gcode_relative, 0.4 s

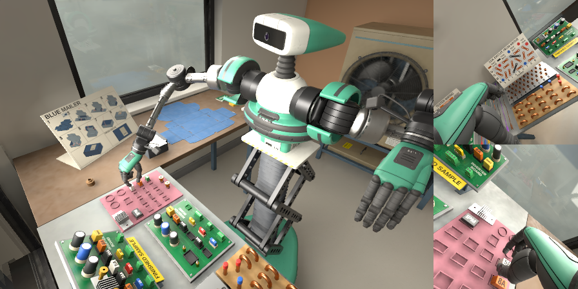R 509 -346 57, 0 1 -100, 100 2 0, 11, tips 15 28 125, 15 66 126, 6 43 74, -10 40 66, -21 39 59. L 296 420 394, 0 -1 -100, -100 0 0, 96, tips 15 12 123, 21 -106 124, 4 -106 125, -13 -107 122, -28 -104 102. Base. Camera 775 449 783, -56 -60 -57, -73 69 0

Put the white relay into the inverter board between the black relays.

T1 G91 G1 X5.1 Y-20.7 Z-4.5
